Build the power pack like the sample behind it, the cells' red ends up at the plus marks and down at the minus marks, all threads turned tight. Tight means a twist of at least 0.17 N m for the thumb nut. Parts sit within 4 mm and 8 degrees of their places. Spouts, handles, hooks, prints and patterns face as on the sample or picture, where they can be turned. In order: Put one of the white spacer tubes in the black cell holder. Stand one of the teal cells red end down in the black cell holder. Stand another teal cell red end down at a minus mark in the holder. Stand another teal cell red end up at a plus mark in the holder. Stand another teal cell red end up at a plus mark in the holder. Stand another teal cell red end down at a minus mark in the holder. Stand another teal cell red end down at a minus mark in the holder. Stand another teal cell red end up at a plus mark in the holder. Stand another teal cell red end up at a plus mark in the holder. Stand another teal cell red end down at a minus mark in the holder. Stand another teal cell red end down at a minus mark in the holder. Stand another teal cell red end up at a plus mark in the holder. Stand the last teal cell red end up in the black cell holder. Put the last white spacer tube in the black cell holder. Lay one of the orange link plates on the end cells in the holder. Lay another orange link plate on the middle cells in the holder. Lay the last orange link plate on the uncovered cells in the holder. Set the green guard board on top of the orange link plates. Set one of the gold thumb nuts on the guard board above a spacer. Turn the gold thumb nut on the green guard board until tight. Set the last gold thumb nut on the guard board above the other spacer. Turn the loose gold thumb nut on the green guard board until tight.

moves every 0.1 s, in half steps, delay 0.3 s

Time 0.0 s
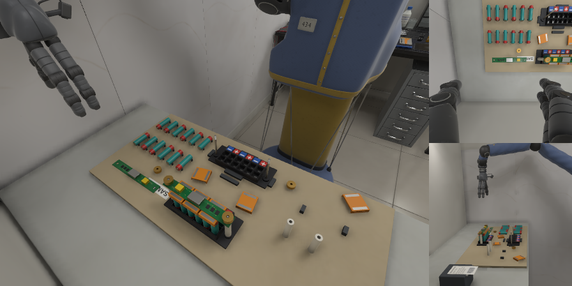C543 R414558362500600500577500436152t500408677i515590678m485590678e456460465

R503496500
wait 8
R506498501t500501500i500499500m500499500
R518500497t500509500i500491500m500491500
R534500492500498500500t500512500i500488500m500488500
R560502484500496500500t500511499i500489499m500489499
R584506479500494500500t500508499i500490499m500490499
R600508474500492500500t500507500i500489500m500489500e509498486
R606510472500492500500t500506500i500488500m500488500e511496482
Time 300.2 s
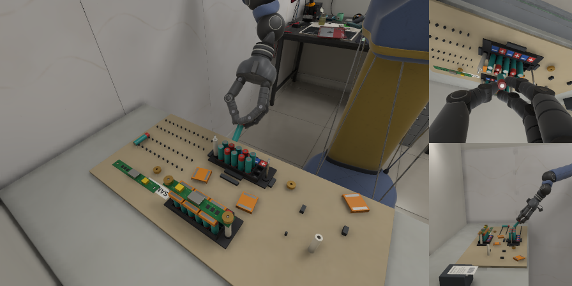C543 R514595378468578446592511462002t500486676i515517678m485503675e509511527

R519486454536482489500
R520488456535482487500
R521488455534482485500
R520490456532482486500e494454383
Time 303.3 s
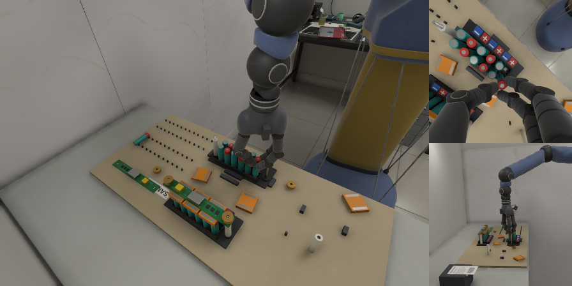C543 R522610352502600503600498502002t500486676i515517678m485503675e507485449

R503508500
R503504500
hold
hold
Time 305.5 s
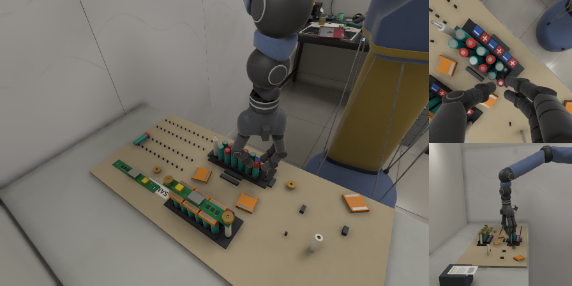C543 R522610353501600503600499502017t500480676i515519678m485518678e507485450

Re500502497
hold
hold
hold
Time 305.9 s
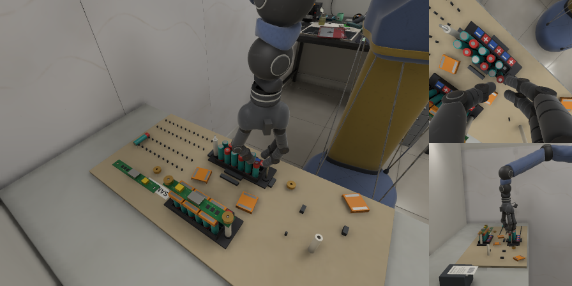C543 R523606352501600503600499502017t500479676i515519678m485518678e508482450

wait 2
R504486502t500492500i500508500m500509500
R500476503t500484500i500516500m500517500
R487466509500496500500t500477500i500522500m500522500
R470464517500490500500t500478500i500522500m500522500
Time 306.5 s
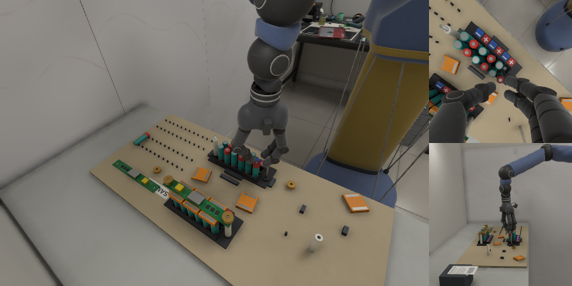C543 R522606352501600503600499502017t500479676i515519678m485518678e508483450

R447474529500482500500t500486500
R428488540500478500500e492498543
R417496546498474501500e491502546
R413500546498472501500e492506543
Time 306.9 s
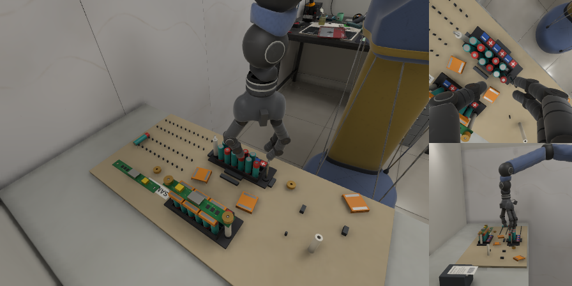C543 R519600354501600503600498506060t500457676i515540678m485540678e507480453

R411502548500472500500e492510540
R413500546500472500500e494506536
R414504548498472501500e495508531
R414506548498472501500e496510528
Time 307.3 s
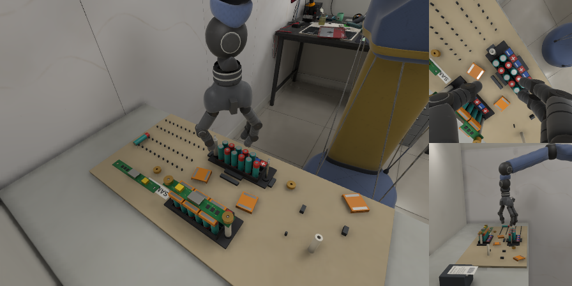C543 R501600364501600503597498525074t500451676i515548678m485547678e505480464

R412512549498472501500e496510522
R414518545498472501500
R414522545500472503500
R414522545500472503500
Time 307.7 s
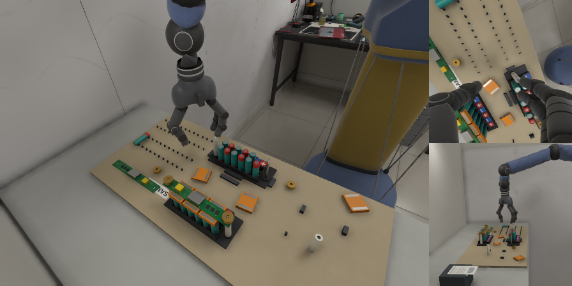C543 R482601374502600503589497545074t500451676i515548678m485547678e504481472

R414522545498474501500
R417524546498474501500e496532501
R417522546500472503500e496534491
R415524547500472503500e497534485
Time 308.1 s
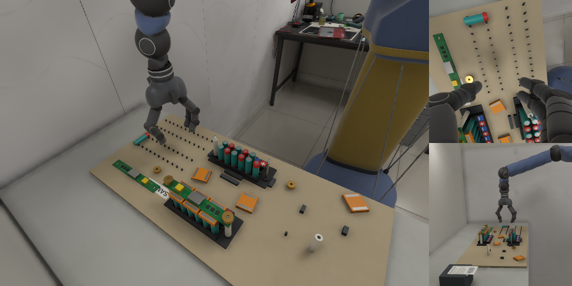C543 R460607385502600502576497565074t500451676i515548678m485547678e503485476

R414524545498474501500e497540482
R419524544498474501500
R429522539500476503500
R445520530500482503500e499538471
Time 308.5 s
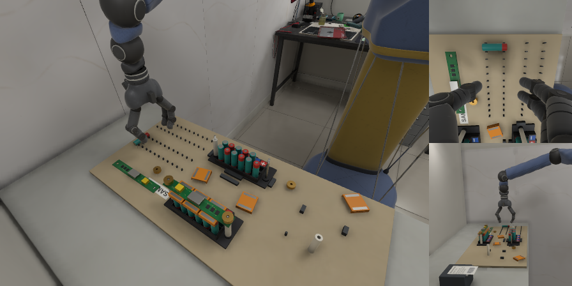C543 R443613394502600502563497578074t500451676i515548678m485547678e503489476

R466516518500488503500e498538477
R485512511
R498502504
hold
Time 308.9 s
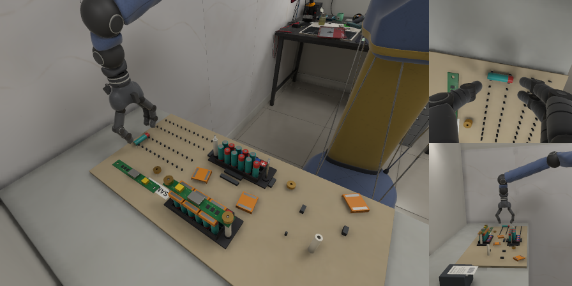C543 R427618403502600501549498587074t500451676i515548678m485547678e503496472

hold
hold
hold
R503496500500498500500
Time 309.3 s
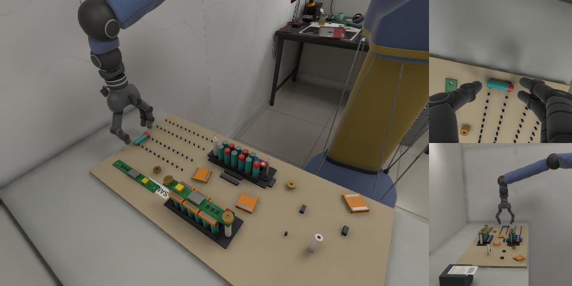C543 R424620404501600502547498588074t500451676i515548678m485547678e502498471

hold
hold
hold
R504504502
R504512502500498500500
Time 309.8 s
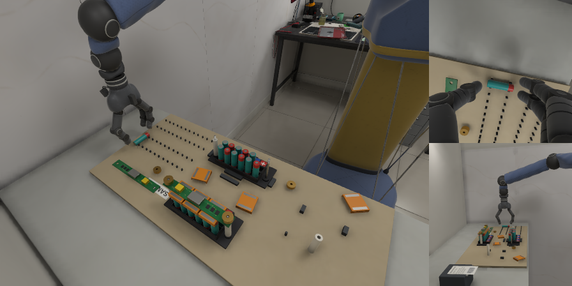C543 R424620404501600502546498589074t500451676i515548678m485547678e502498471

R504518502500496500500
R504522502500496500500
R504516502
R504508499
hold
